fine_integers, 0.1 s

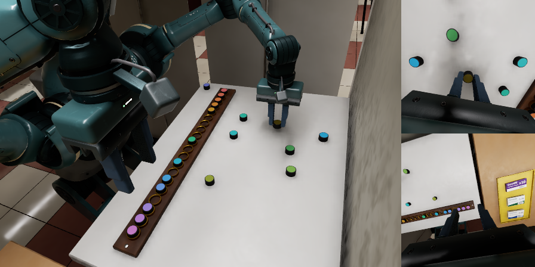R 400 -311 280, 0 0 -100, 0 -100 0, 44. L 500 142 39, 0 0 -100, -100 0 0, 22. Base. Camera 607 -492 532, -38 67 -63, 91 40 -12
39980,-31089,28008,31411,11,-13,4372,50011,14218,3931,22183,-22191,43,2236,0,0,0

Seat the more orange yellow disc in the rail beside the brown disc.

39943,-31094,28013,31411,11,-9,4372,47269,14099,6280,22173,-22186,29,1536,-18,6,0
